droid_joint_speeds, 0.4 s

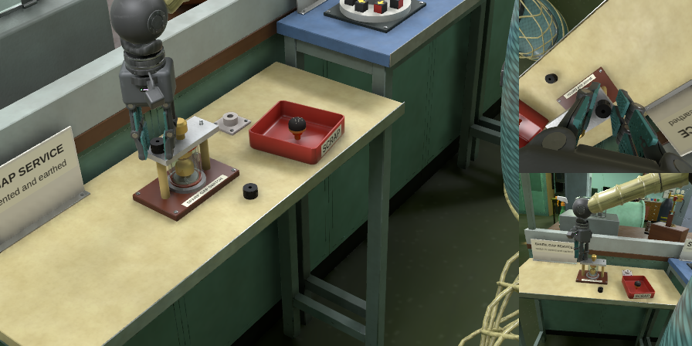R joints 110 6 61 89 112 65 -40, 725 173 137, 1 1 -100, 92 40 1, 30. Torso joints 677. Base. Camera 11 1174 918, 38 -72 -58, -90 -43 -6

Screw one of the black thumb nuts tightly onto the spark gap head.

[-0.13, 0.11, 0.19, 0.08, -0.22, 0.16, -1.90, 0.73, 0.001, 0.000, 0.000, 0.000]
